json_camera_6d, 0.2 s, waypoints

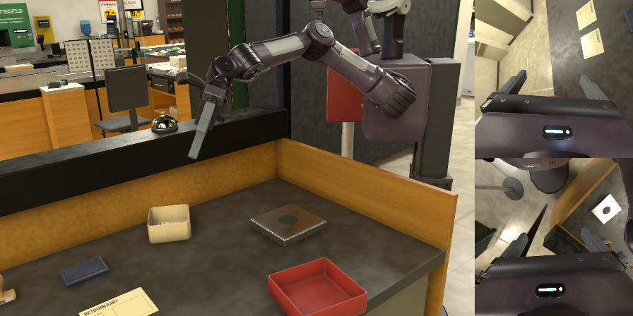R 275 -411 1421, 5 94 34, -17 35 -92, 110. L -89 -37 933, -24 84 -49, -24 44 87, 110. Camera 632, -5 -94 -34
{"right": {"position": [0.275, -0.411, 1.421], "rotation": [0.984, 0.009, -0.180, -0.172, 0.349, -0.921], "gripper": 0.110}, "left": {"position": [-0.089, -0.037, 0.933], "rotation": [-0.940, -0.328, -0.093, -0.239, 0.438, 0.867], "gripper": 0.110}}

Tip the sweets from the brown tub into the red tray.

{"right": {"position": [0.275, -0.411, 1.421], "rotation": [0.983, 0.010, -0.181, -0.173, 0.347, -0.922], "gripper": 0.110}, "left": {"position": [-0.133, 0.022, 0.999], "rotation": [-0.891, -0.451, -0.052, -0.187, 0.258, 0.948], "gripper": 0.110}}
